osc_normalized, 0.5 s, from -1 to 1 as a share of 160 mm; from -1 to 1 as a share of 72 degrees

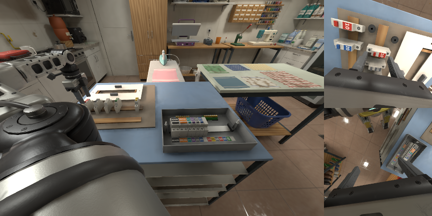R 279 -42 443, 0 0 -100, 0 100 0, 110. L 114 714 96, 0 0 -100, 63 78 0, 57. Base. Head 48 39. Camera 97 63 426, 52 58 -63, 74 -67 0

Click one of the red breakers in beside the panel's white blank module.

[0.000, 0.000, 0.000, 0.000, 0.000, 0.000, -1.00, 0.006, 0.003, -0.150, 0.000, 0.000, 0.007, -0.04, 0.000, 0.000, 0.000, 0.000, 0.000]
